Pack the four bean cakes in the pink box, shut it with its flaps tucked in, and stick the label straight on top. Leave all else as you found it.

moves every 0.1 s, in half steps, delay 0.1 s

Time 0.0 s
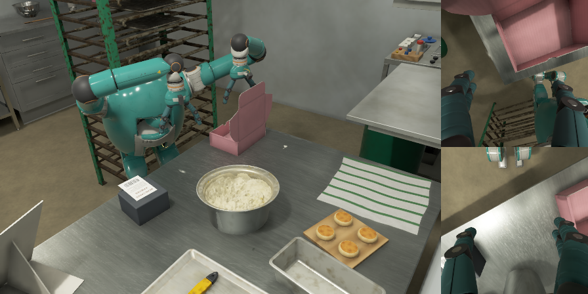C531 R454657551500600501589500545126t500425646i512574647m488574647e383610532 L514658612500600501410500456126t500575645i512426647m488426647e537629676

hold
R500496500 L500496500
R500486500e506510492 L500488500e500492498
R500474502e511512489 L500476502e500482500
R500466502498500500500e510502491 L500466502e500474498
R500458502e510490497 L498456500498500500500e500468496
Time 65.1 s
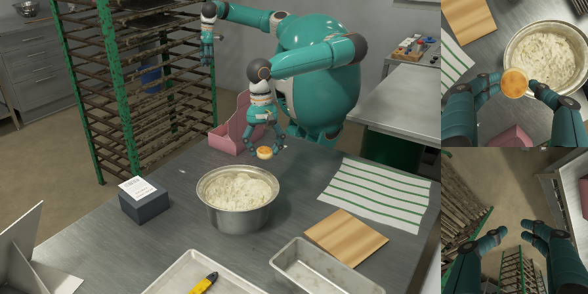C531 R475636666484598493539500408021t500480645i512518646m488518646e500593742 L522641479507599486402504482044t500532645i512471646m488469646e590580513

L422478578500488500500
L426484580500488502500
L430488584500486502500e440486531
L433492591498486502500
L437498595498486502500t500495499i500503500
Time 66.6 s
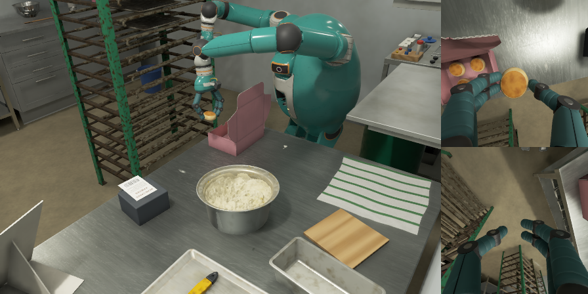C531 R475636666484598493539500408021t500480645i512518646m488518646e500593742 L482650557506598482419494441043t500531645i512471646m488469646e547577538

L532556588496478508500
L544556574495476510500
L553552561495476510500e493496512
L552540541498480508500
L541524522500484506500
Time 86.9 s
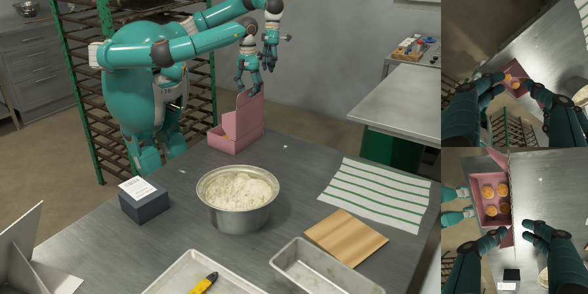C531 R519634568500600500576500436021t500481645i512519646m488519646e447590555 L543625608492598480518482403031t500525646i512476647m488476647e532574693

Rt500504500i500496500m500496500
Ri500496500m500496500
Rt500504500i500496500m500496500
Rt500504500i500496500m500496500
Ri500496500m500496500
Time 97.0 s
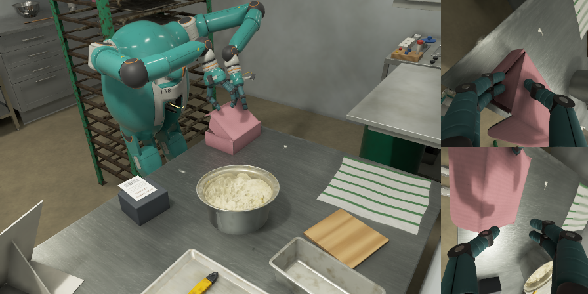C531 R497648575530594482585465461049t500466645i512534646m488533647e425598531 L517667606522586455507452412030t500524645i512476647m488477647e536587693

R504514536514544509500
R503510520508524504500
Lt500499501
hold
hold
R488508509502500502500
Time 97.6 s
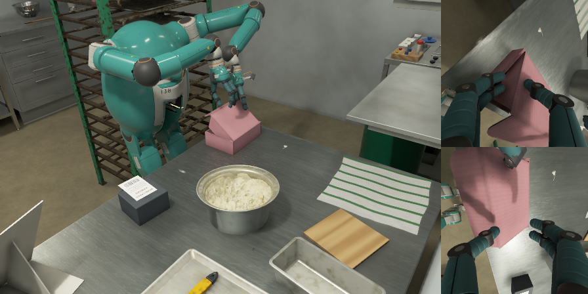C531 R497650581520597483573474437049t500466645i512534646m488533647e434600538 L517667606522586455507452412030t500524646i512476647m488477647e536587693

R475514519506498506500
R469520522508498508500 Lt500500499
R469522522508498508500
R475526519
R483528513502500502500e500510498 L502498500t500503499i500497499m500498499
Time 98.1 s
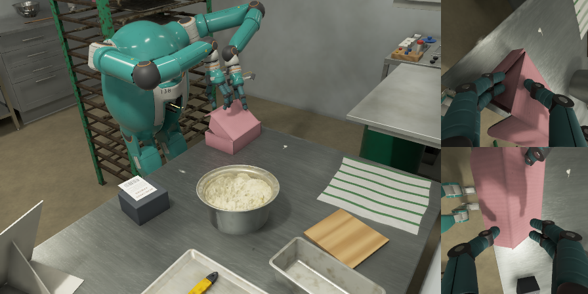C531 R491654586515598488575481437049t500466645i512534646m488533647e433603537 L517667606522586455507452412031t500525646i512476647m488477647e536587693

R490530509502500502500 L514490505t500511500i500490500m500490500
R494526506 L526480507t500512500m500488500
R496514504 L538466504500502500500t500508500i500493500m500490500
R498506500m500501500 L542462494502506498500t500502500m500496500
L538480468508526496500
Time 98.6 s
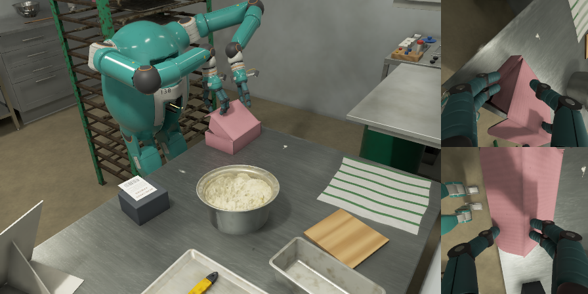C531 R488660589514598489576482437049t500466645i512534646m488533647e433606537 L522663607521587455507452412051t500535645i512468647m488467646e535584697

L529504441514548495500m500501500
L522514425518556495500e504496424
L516516425518558495500e500502414
L508520426516560495500
L504530430516560495500
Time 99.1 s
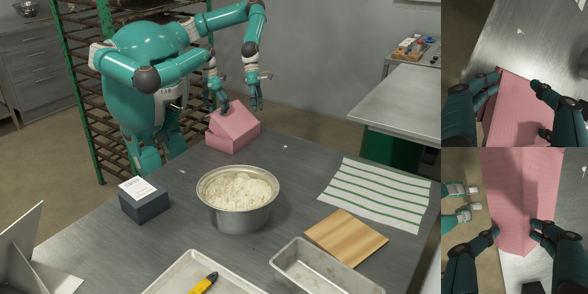C531 R488661588513598489576483437050t500466645i512534646m488533647e433606537 L529663591507592460469464412051t500535645i512467647m488466646e536582684

L497544440516560495500
Rm500499500 L493556450514558495500
L494560466510542495500
Rt500499500 L495558484506526496500
L498552496502512498500
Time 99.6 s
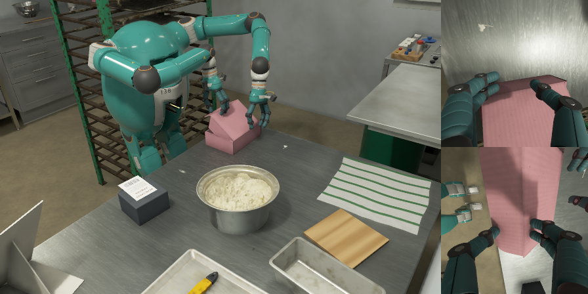C531 R488661588513598489576483437050t500466645i512534646m488533647e433606537 L528676576492596474427477435051t500535645i512467647m488466646e534594662

L498546500
R502504500496500496500 L494532504
R504510498492500492500 L491520510
R506516494487500485500 L494508508
R508522492483500479500t500501500
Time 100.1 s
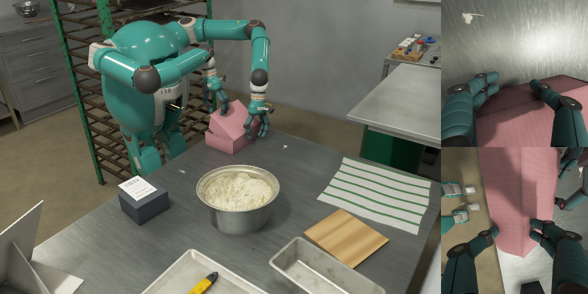C531 R489661588517598486575478438050t500465645i512534646m488533647e433606537 L526686577492597475424478439051t500535645i512467647m488466646e534600660

R510524491487500483500m500499500
R513524489492500492500 Lt500499500
R515526487498500498500
R513526489502500502500
R504526496506500506500
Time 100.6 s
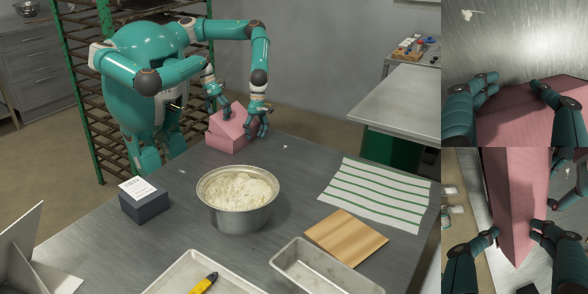C531 R492668585527593477572464440050t500466645i512533646m488533647e433609537 L526686577492597475424478439051t500535645i512467647m488466646e534600660

R496524502508500508500
R494518504508500508500
R496512504506500506500t500502500
Rm500499500
hold
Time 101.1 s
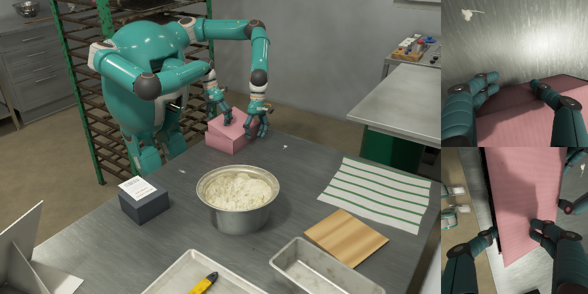C531 R491673586522596482574472439052t500464646i512534646m488534647e432613537 L526686577492597475424478439051t500535645i512467647m488466646e534600660

Rt500505499i500497500m500496500
Rt500507499i500496500m500495500
hold
R500504502t500503499i500498500m500498500
R500506504502498502500t500498500i500502500m500502500
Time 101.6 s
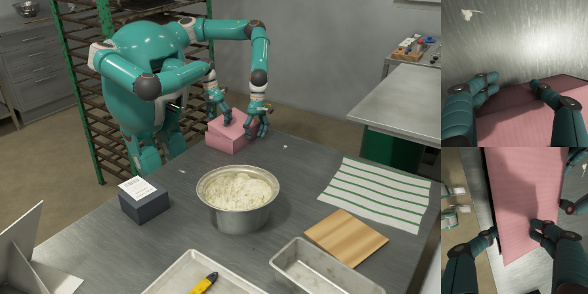C531 R491673586521596482574472439050t500466646i512534646m488534647e432613537 L526686577492597475424478439051t500535645i512467647m488466646e534600660

R498508506504498504500t500494500i500505500m500505500
R498510508504498504500i500506500m500505500 L500502500
R500514508506500506500t500496500i500505500m500505500
R498518506508500508500t500498500
R498518504508500508500i500502500m500502500
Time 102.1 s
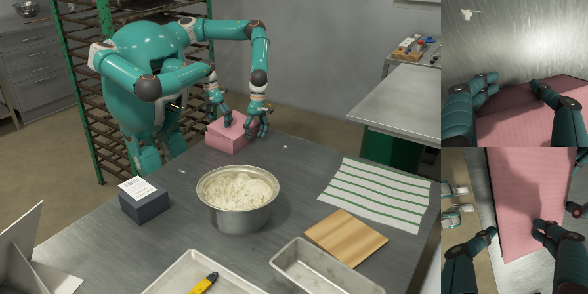C531 R491675587519597485575476438061t500460646i512539646m488539647e433614538 L526686577492597475424478439051t500535645i512467647m488466646e534601660

R500518502506500508500
R500514500504500506500
R500512500504498504500i500499501
Rm500499500
hold
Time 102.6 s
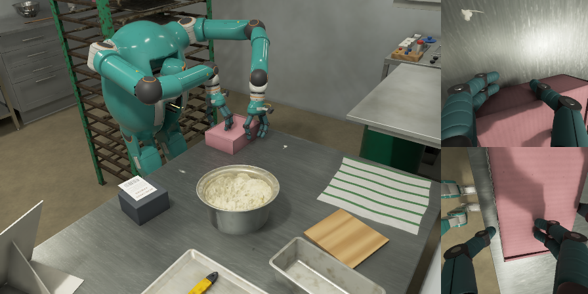C531 R491678588514598489576483438064t500459646i512541646m488541646e433616538 L526686577492597475424478439050t500534645i512467647m488466646e534600660

R500512500502500504500i500498501m500498501
hold
Ri500498501
Ri500497501m500498501
R498510502 L502498500
R498494502m500497501 L506484496
R498476500 L510464491
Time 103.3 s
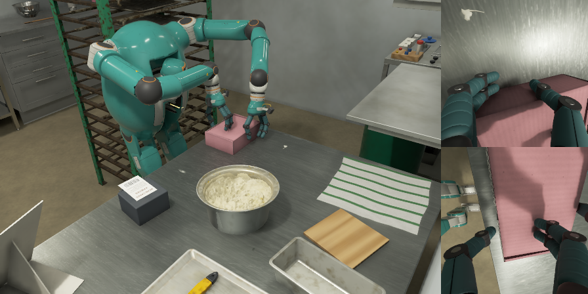C531 R491678588514598489576483438064t500459646i512541647m488541647e433616538 L526686577491597476424478439050t500534645i512467647m488466646e534601660

R500452498502498500500m500498500e498466494 L510438491
R496438496500494496500t500504500i500496500m500496500 L506426498502496500500t500496500i500504500m500504500
R485436487497482488500t500512500i500488500m500488500 L506424506510478501500t500488500i500512500m500512500e490446497
R475434475493470480500t500512500i500488500m500488500 L509428510518460499500t500488500i500512500m500512500
R470434466489462473500t500512500i500488500m500488500 L513438513524448499500t500488500i500512500m500512500
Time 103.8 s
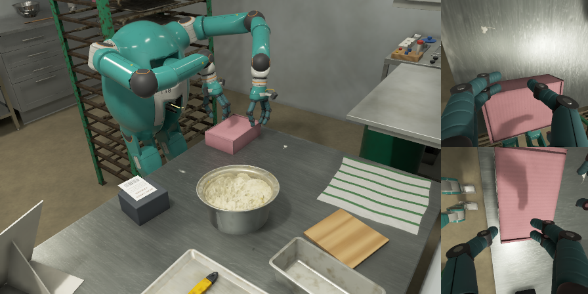C531 R489663586521597489581477446048t500466646i512532647m488532647e430608535 L529668577495598479432481430037t500527646i512473647m488472647e533591661

R468440466489460473500t500506499i500494499m500493499 L513452517526442501500t500498500i500501500m500501500
R475452473491466478500t500501499i500498499m500498499 L515460517524446499500t500495499i500504499m500504499
R483466481495476484500t500505499i500496499m500496499 L511470513520456499500t500497500i500504500m500503500
R490484491498488492500t500502500i500499500m500499500 L508486506512474501500t500495500m500505500
Rt500503499i500497499m500497499 Li500504500
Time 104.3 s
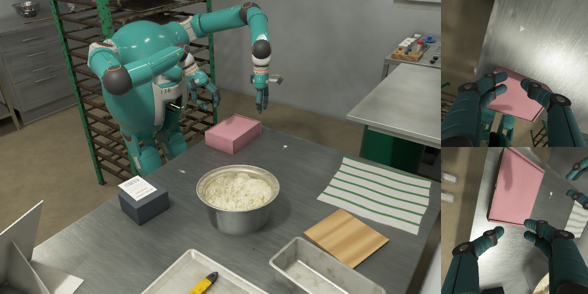C531 R482650578544590492586456473030t500475645i512523646m488523646e412601524 L532657581500600499471499404020t500518645i512481646m488481646e528581655

R502500500500500500500t500499500i500501500m500501500 Li500501500m500501500
Rt500500501 L500500500t500493497i500506498m500505498
Ri500501501 Lt500498500i500501500m500501500
Lt500495498i500504499m500504499
Lt500503501i500499501m500500501 B500501497
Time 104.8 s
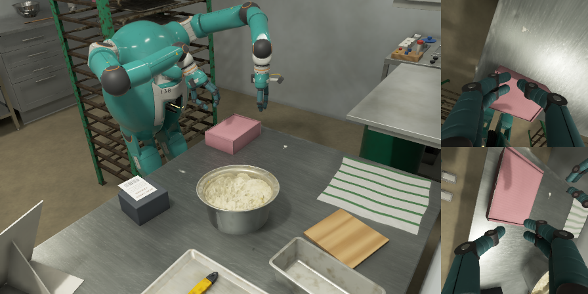C531 R482649578544589492586455474029t500476646i512523646m488523646e411601524 L533656581500600500472500404010t500513644i512486646m488485646e528581654

Lt500503501 B499505487
B497510474
Lt500502501 B496515460
B495520449
B494524439
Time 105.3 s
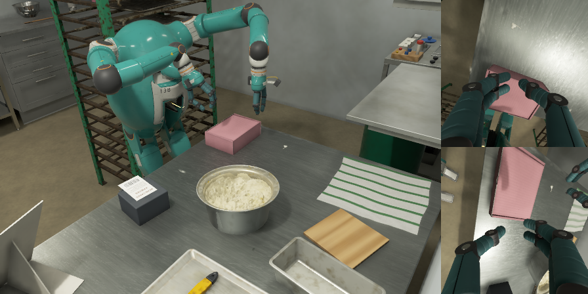C531 R478649576543589488583455466029t500476646i512523647m488523646e403601528 L528656575500600500463500407013t500516645i512486646m488485646e530581649

B494526433
B494528429
B494528427
B494527429
B495526434
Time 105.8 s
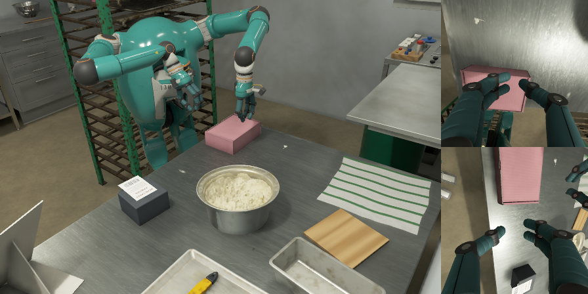C531 R465649575538589477571455445029t500476646i512523647m488523646e381601547 L513656560500600500440500420013t500516645i512486646m488485646e534581632

B495523440
B496519449
B496515461
B497510473
B499505487
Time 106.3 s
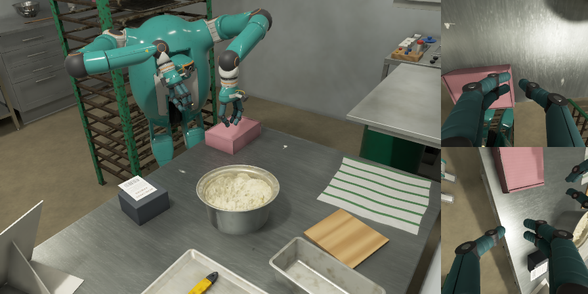C531 R456650576533589470559455433029t500476646i512523647m488523646e367601566 L500656552500600500426500433013t500516645i512486646m488485646e534581617

hold
hold
hold
hold
hold
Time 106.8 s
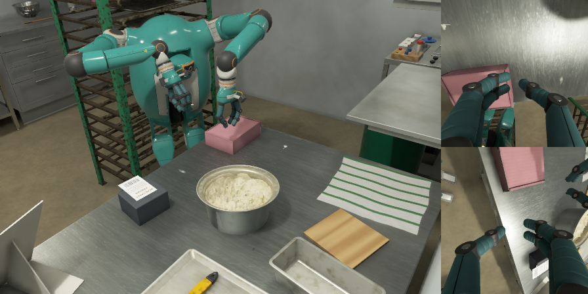C531 R455650575533589469558455432029t500476646i512523647m488523646e365601568 L499656551500600500425500434013t500516645i512486646m488485646e534581615

hold
hold
R511500483493492490500 L511498513
R522496463481482479500 L527498527
R519488437465472474500 L544496544
R508482414449464471500 L557494557
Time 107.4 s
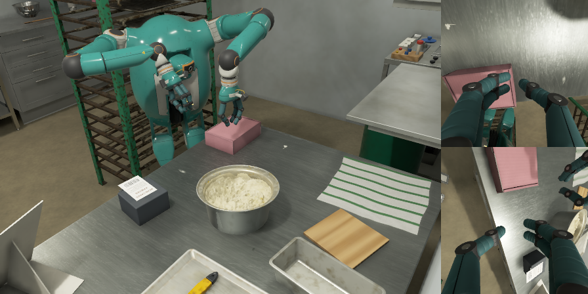C531 R458649572541584466558447439029t500476646i512523647m488523646e362603569 L502656554500600500425500434013t500516645i512486646m488485646e538580618

R489476405439464477500 L563494565
R469470404433466483500 L565494569
R451470407426468492500e407504547 L565494565
R440472413424472502500 L559496559
R436476423425474508500 L544498546
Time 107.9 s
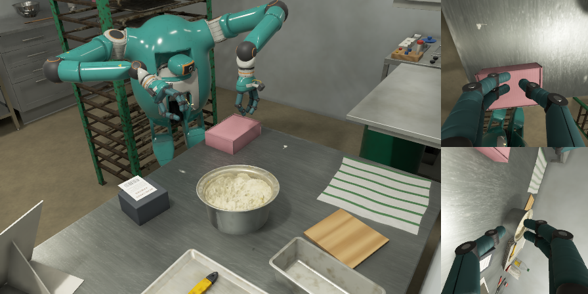C531 R454641546569548445557418500029t500476646i512523647m488523646e339607578 L519654571500600499425499434013t500516645i512485646m488485646e554577635

R432482428427476514500 L530498532
R429486434427478520500 L515498515
R431492440427478526500
R435502447428478530500
R438508451432478533500
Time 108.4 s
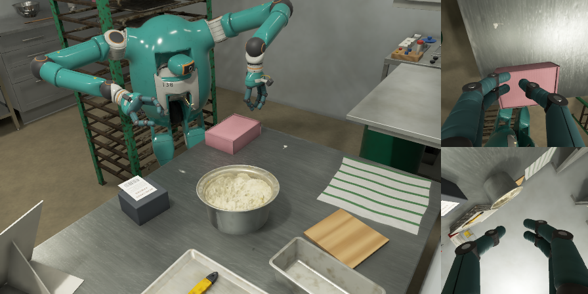C531 R435636526578518440561452563029t500476646i512523647m488523646e322610591 L526654579500600500425500434013t500516645i512485647m488485646e559576644

R442518453434478537500
R444526455434478543500
R448536455438478545500
R452542455440476547500
R456552458443472549500
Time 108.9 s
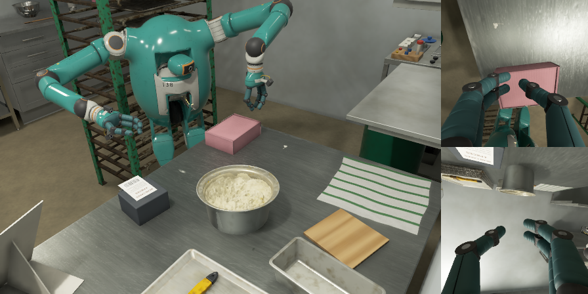C531 R419642513585513448549522585029t500476646i512523647m488523646e319629598 L526654579500600500425500434013t500516645i512485647m488485646e559576643

R460558458447470549500
R462564456449468551500
R464570456453466556500
R466576456459464556500
R472574459467464552500
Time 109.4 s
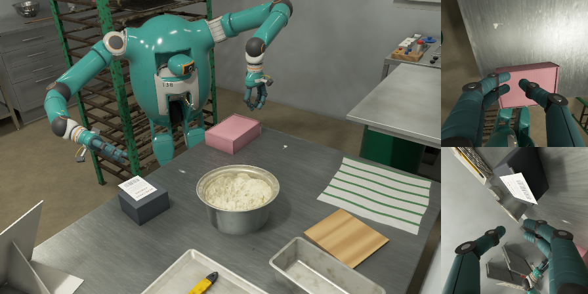C531 R407660501587533463500575566029t500476646i512523647m488523646e329638592 L526654579500600500425500434013t500516645i512485647m488485646e559576643

R478560465478468543500
R485540475484478531500
R491522488491488518500
hold
hold
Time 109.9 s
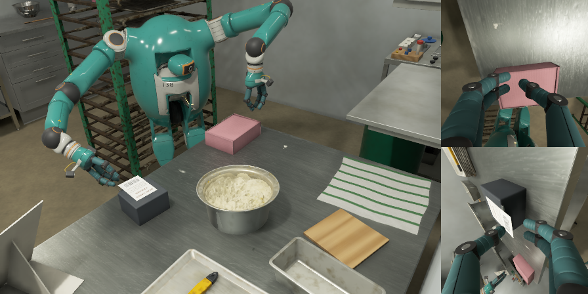C531 R402674494580555476459579545029t500476646i512523647m488523646e343634581 L526654579500600500425500434013t500516645i512485647m488485646e559576643

hold
R516504501
R530508502
R536508500500498500500
R534502494
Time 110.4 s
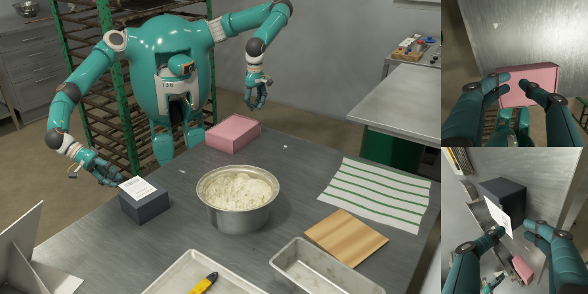C531 R405675494580555476459579545029t500476646i512523647m488523646e344635581 L526654579500600500425500434013t500516645i512485647m488485646e559576643

R532500492
R528500491
R516500495
hold
hold
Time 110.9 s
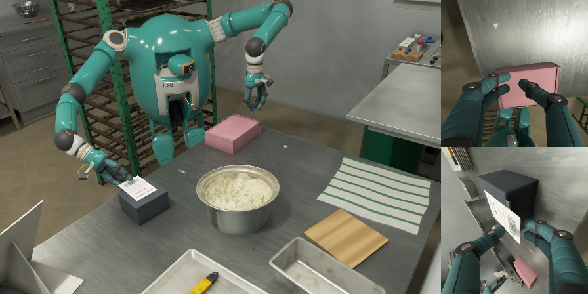C531 R413676493580555477458579545029t500476646i512523647m488523646e350635579 L526654579500600500425500434013t500516645i512485647m488485646e559576643

R500500500t500505500i500495500m500497500
Rm500496500
Rt500506500i500495500m500496500
Rt500506500i500494500m500496500
Rt500506500i500495500m500496500
Rt500506500i500494500m500496501
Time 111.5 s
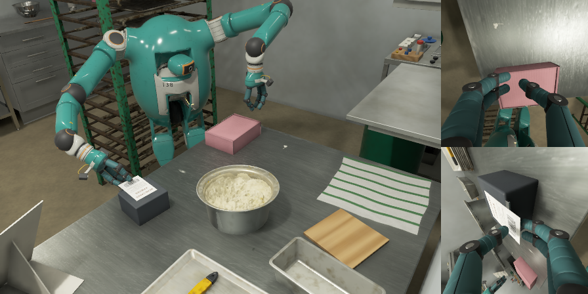C531 R413676493580555477458579545018t500483646i512517647m488519646e350635579 L526654579500600500425500434013t500516645i512485647m488485646e559576643

Rt500506500i500494500m500496501
Rt500506500i500494500m500495500
Rt500506500i500494500m500494500
Rt500505500i500494500m500494500
Rt500501499i500498499m500499499
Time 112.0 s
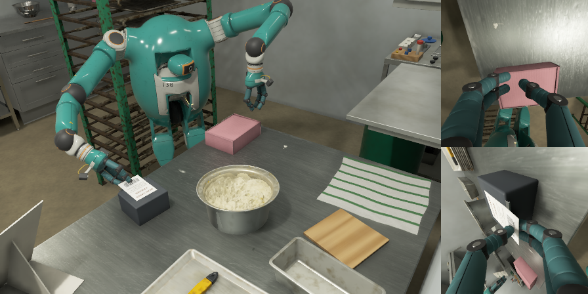C531 R413676493580555477458579545002t500491646i512509647m488513647e350635579 L526654579500600500425500434013t500516645i512485647m488485646e559576643

Rt500504498i500498499m500496498
R500498500t500506497i500497498m500495497
R500488500
R500474498t500506497
R500468496m500497499
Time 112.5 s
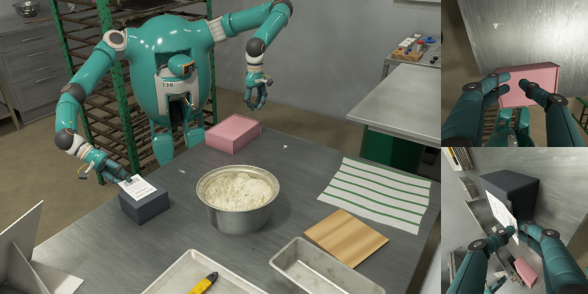C531 R413674492580555476458579545000t500493645i512506646m488511646e349634579 L526654579500600500425500434013t500516645i512485647m488485646e559576643

R502464496i500496499
R506458494
R510452491
R513450489
R513450487
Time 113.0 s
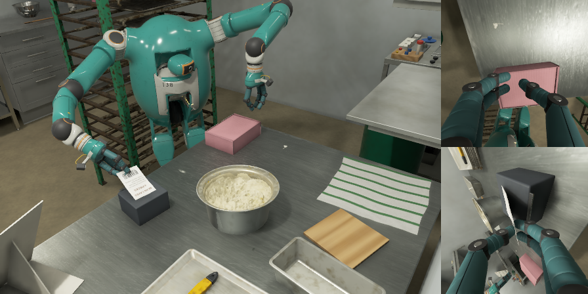C531 R414664491580555476458579545000t500494645i512506647m488510646e349629577 L526654579500600500425500434013t500516645i512485647m488485646e559576643

R511454487
R509464490
R504480494
hold
hold
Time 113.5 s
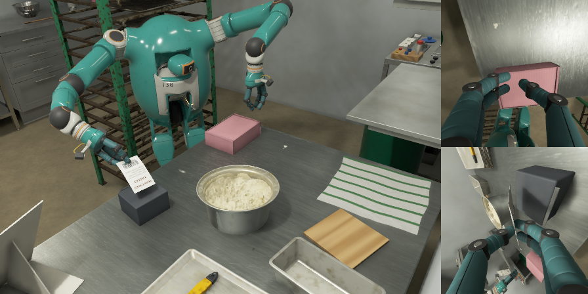C531 R417653488580555477458579545000t500494645i512506647m488510646e352623574 L526654579500600500425500434013t500516645i512485647m488485646e559576643

R515500517
R530498538502500500500
R545498558
R556496573502498498500
R562498579504496498500
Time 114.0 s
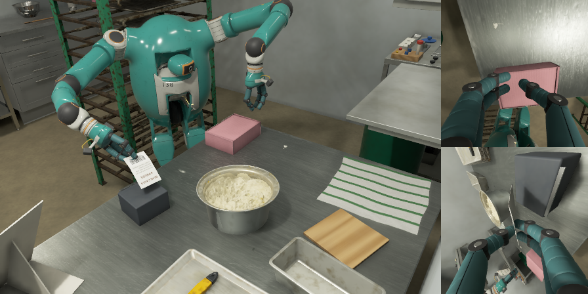C531 R423653495580556477458579545000t500494645i512506647m488510646e346625577 L526654579500600500425500434013t500516645i512485647m488485646e559576643

R566494581504496498500
R566494581
R566494581502498498500
R566494581504496498500
R564494579504496498500
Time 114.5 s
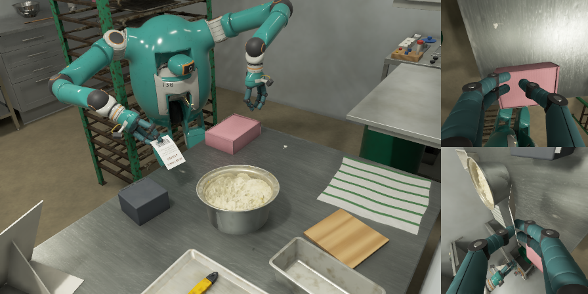C531 R441651518581555480458578546000t500494645i512506647m488510646e339625580 L526654579500600500425500434013t500516645i512485647m488485646e559576643

R564496581
R564498581502498498500
R566498581504496498500
R566500581504496498500
R566502579
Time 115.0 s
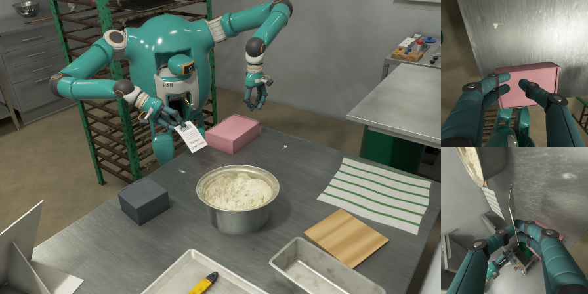C531 R459650541582555484458577547000t500494645i512506647m488510646e342624579 L526654579500600500425500434013t500516645i512485647m488485646e559576643

R566508581502498498500
R566510581504496498500
R564512579
R564516579502498498500
R562520579502498498500 L498500498
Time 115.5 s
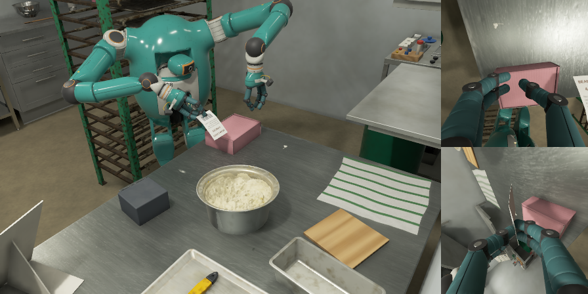C531 R477652563583554487458577548000t500494645i512506647m488510646e355631575 L526654579500600500425500434013t500516645i512485647m488485646e559576643

R562524577504498498500e566542501 L484504495e491494488
R558526573 L468510490500502500500
R545522556502498500500 L451516483
R530516540 L443518481
R515508519 L449514483
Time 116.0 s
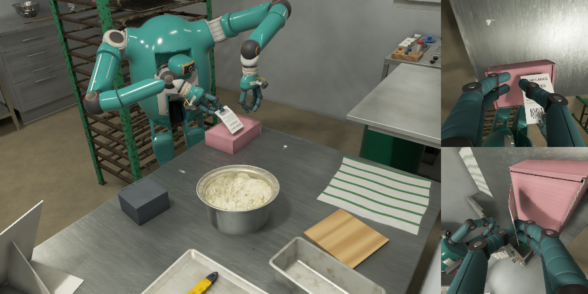C531 R493658583584553490458576550000t500494645i512506647m488510646e372643577 L520656577500600500424500435013t500516645i512485647m488485646e556576638

Ri500496498m500498500 L463510488
L480506495
hold
L500500500
hold
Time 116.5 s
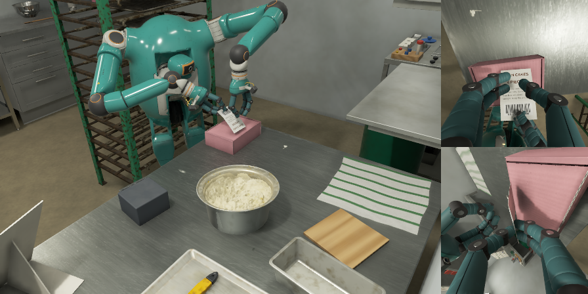C531 R495659586584553490458576550000t500494645i512506646m488510647e374645577 L511658574500600500424500435013t500516645i512485647m488485646e552577633

R500502500500498498500
R500512498502498498500
R500520496504498496500
R498524500
R494524504502498500500 L500502500
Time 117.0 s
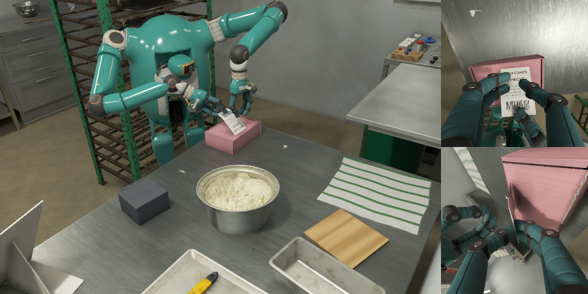C531 R495662585585552492459576550000t500494645i512506646m488510647e373646578 L511658574500600500424500435013t500516645i512485647m488485646e552577633

R492522506 L498514502
R492522508500500500500 L496530506
R492524508 L494538506
R492524506 L494538506
R494522504e492508506 L494540508e497512490
